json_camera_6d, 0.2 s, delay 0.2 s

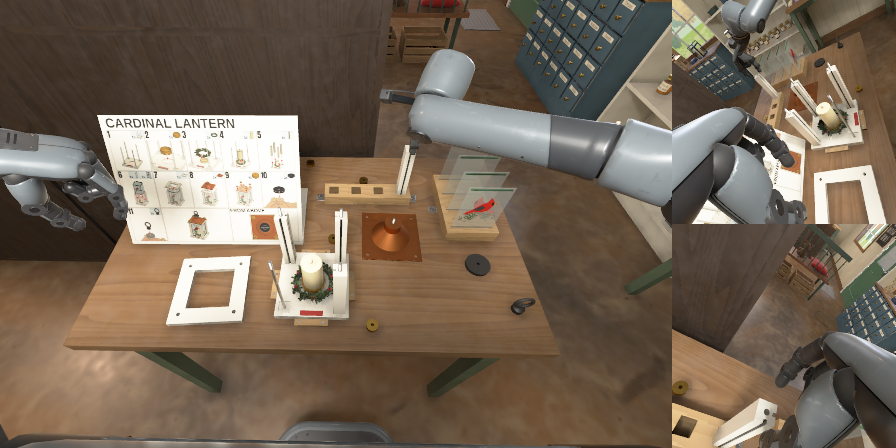R 179 -192 706, 0 60 80, 24 -77 59, 28, tips 17 16 124, 26 77 125, 6 44 75, -13 40 67. L -325 -14 423, 0 60 80, -87 39 -30, 20, tips 17 -21 123, 26 -72 124, 6 -43 75, -13 -40 67. Base. Head 1 53. Camera 1497, 0 -60 -80
{"right": {"position": [0.179, -0.192, 0.706], "rotation": [-0.971, -0.192, 0.142, 0.238, -0.775, 0.586], "gripper": 0.028, "thumb": [0.017, 0.016, 0.124], "index": [0.026, 0.077, 0.125], "middle": [0.006, 0.044, 0.075], "ring": [-0.013, 0.040, 0.067]}, "left": {"position": [-0.325, -0.014, 0.423], "rotation": [0.489, 0.694, -0.528, -0.872, 0.390, -0.295], "gripper": 0.020, "thumb": [0.017, -0.021, 0.123], "index": [0.026, -0.072, 0.124], "middle": [0.006, -0.043, 0.075], "ring": [-0.013, -0.040, 0.067]}, "base": [0.000, 0.000, 0.000], "head": [0.016, 0.921]}

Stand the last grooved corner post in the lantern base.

{"right": {"position": [0.179, -0.186, 0.716], "rotation": [-0.969, -0.199, 0.147, 0.247, -0.774, 0.583], "gripper": 0.021, "thumb": [0.017, 0.021, 0.123], "index": [0.026, 0.072, 0.125], "middle": [0.006, 0.043, 0.075], "ring": [-0.013, 0.040, 0.066]}, "left": {"position": [-0.326, -0.014, 0.423], "rotation": [0.489, 0.694, -0.528, -0.872, 0.390, -0.295], "gripper": 0.020, "thumb": [0.017, -0.021, 0.123], "index": [0.026, -0.072, 0.124], "middle": [0.006, -0.044, 0.074], "ring": [-0.013, -0.040, 0.066]}, "base": [0.000, 0.000, 0.000], "head": [0.016, 0.921]}
